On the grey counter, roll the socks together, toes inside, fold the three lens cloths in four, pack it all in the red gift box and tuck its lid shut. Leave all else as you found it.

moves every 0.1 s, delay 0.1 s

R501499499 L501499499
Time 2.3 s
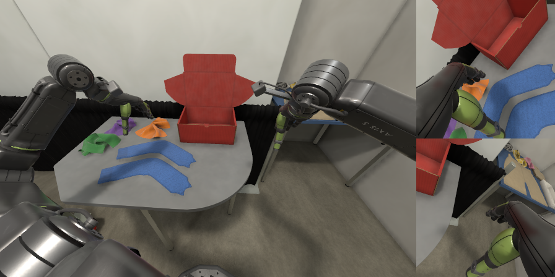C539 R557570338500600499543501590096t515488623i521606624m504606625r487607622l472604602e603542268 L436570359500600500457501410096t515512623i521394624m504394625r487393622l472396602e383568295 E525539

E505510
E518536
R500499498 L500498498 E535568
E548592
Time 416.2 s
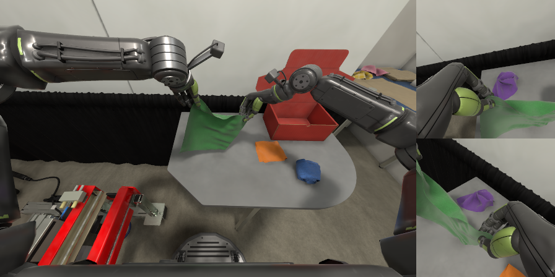C548 R537588355465591479464508593000t516543622i521557624m504559625r487555622l473556609e612555288 L490568354528594516528508404000t516462626i521448626m504449627r488453621l472451609e411519300 E500548

R513488487509503488500 L506508490503514496500
R513489487509503489500 L506508491503513496500
R513489487509503491500 L506509491503513497500
R512490488509503492500 L505509491503514497500
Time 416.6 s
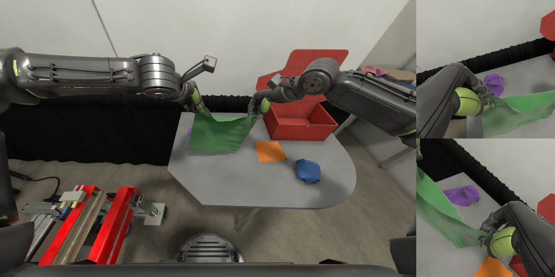C548 R544583350482598495470499595000t516543622i521557624m504559625r487555622l473556609e618550281 L494572350537592514506512401000t516462626i521448626m504449627r488453621l472451609e403526299 E500548

R511491488509503493500 L506509490502514496500e488511496
R510492488510503494500 L505508490502514496500
R510492488511502495500 L506508490503514496500
R509492488510502495500 L505508491503513496500
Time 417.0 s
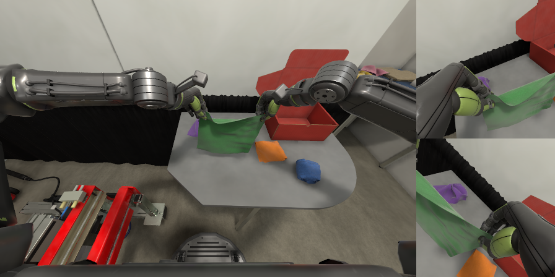C548 R549580346490599508473489596000t516543622i521557624m504559625r487555622l473556609e621549277 L497576346543590509488515402000t516462626i521448626m504449627r488453621l472451609e399529297 E500548

R507494491508502497500 L504506492502510497500
R504496494506501498500 L503504494502507498500
R501498496503500499500 L501502497501504499500
hold
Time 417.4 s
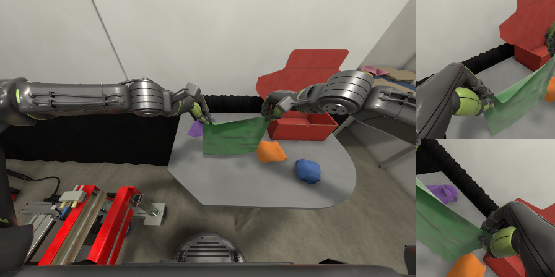C548 R552578344495598519474480595000t516543622i521557624m504559625r487555622l473556609e624549271 L499578344548588505476519405000t516462626i521448626m504449627r488453621l472451609e396534297 E500548

hold
hold
hold
hold
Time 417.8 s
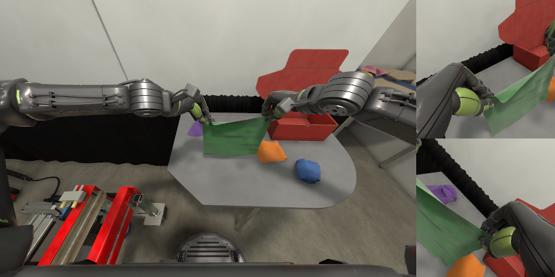C548 R552578343495598520474480595000t516543622i521557624m504559625r487555622l473556609e624549271 L499578344548588505475519405000t516462626i521448626m504449627r488453621l472451609e396535296 E500548

hold
hold
hold
hold
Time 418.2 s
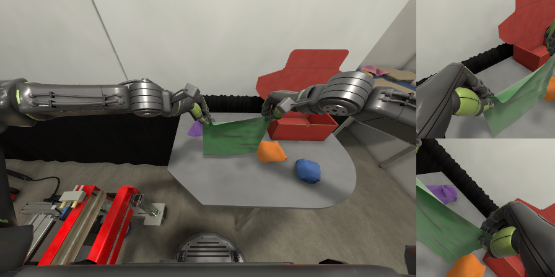C548 R552578343495598520474480595000t516543622i521557624m504559625r487555622l473556609e624549271 L499578344548588505475519405000t516462626i521448626m504449627r488453621l472451609e396535296 E500548

hold
hold
hold
R500499499
